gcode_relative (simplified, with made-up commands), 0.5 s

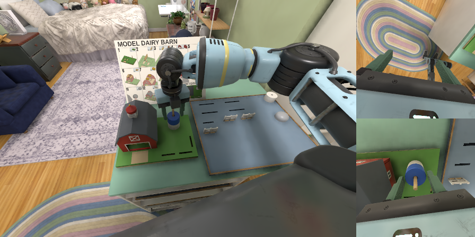R 531 -112 93, 0 -1 -100, -1 -100 1, 58. L 403 397 205, 0 0 -100, 0 -100 0, 110. Base. Head -18 50. Camera 198 -24 477, 61 -20 -77, -31 -95 0

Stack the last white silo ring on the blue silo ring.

T1 G91 G1 X1.3 Y-54.9 Z58.9 A0.2 B0.4 C0.0 S63.9
